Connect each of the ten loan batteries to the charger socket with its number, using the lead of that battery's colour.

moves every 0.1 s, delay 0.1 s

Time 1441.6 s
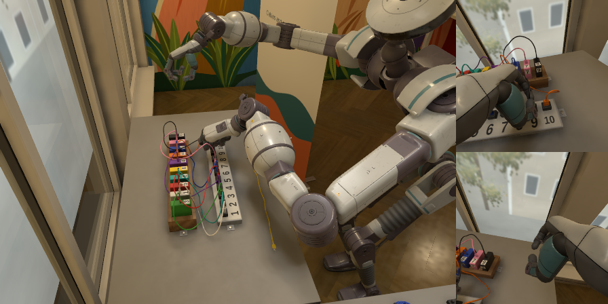C538 R452661570494592462400495501005t524540633i526576636m509554592e568645658 L485705520485592535595504531000t524454632i528431634m509445586e557676402

R502500498 L500498498t500512502i498486502
R511501488501500500500 L501486495t500505500i499496501e499491494
R523503476503500500500 L502472490t500500499e497483491
R532503465504499500500 L503458484500502500500i500502500e498477486
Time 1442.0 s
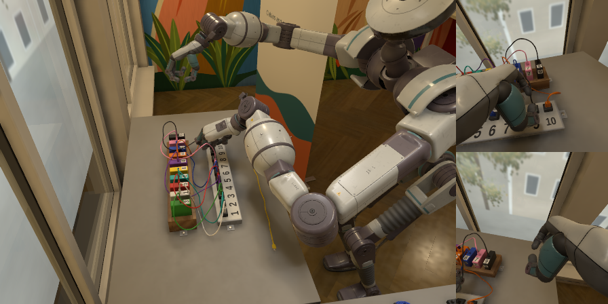C538 R456661565494593464400495501005t524540633i526576636m509554592e568645659 L485699518484592535595504532011t524464633i526419636m509446593e557673399

R537503460505499499500 L504452480500504500500e500474481
R538503458505499499500 L503448477500506500500e503471477
R538505458505499499500 L503450474500508500500e507471473
R538504459505498499500 L505457466500510500500e516474465
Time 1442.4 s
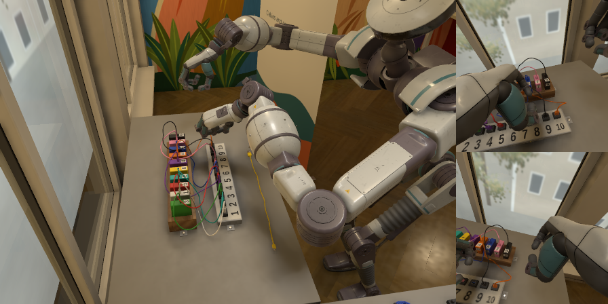C538 R472663548495595471400495500005t524540633i526576636m509554592e564646656 L486678509487592536597504524009t524463633i526420636m509446593e558661390

R539504458505498498500 L507467456500511499500e526480458
R539504458506499498500 L508479448500510499500e535486454
R538504457506499499500 L509489444500509500500e541491454
R538504458505499499500 L509496443501508500500e545494456
